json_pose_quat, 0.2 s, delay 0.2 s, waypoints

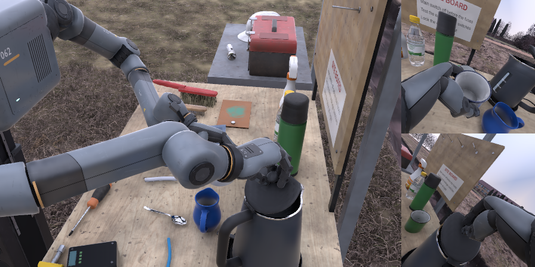R 721 -174 272, 36 30 -88, 69 55 47, 5, tips 16 35 123, 24 53 125, 6 61 125, -13 50 121. L 594 34 121, 32 -76 -57, -92 -39 0, 74, tips 15 -3 123, 28 -93 125, 6 -95 124, -17 -92 121. Camera 684 -755 761, -14 81 -56, 99 17 -1
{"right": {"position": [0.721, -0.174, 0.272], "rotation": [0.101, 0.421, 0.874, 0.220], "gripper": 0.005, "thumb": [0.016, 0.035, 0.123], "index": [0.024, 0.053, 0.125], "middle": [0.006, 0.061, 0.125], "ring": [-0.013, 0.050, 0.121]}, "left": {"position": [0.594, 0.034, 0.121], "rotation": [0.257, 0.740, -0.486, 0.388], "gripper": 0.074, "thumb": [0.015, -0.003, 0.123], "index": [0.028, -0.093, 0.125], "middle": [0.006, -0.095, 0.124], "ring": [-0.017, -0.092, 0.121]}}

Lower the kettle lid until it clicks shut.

{"right": {"position": [0.735, -0.163, 0.247], "rotation": [0.027, 0.429, 0.902, 0.050], "gripper": 0.000, "thumb": [0.016, 0.064, 0.110], "index": [0.023, 0.037, 0.117], "middle": [0.006, 0.039, 0.111], "ring": [-0.013, 0.051, 0.121]}, "left": {"position": [0.583, 0.039, 0.050], "rotation": [0.255, 0.741, -0.485, 0.388], "gripper": 0.059, "thumb": [0.019, -0.047, 0.116], "index": [0.026, -0.070, 0.125], "middle": [0.006, -0.081, 0.123], "ring": [-0.017, -0.086, 0.121]}}
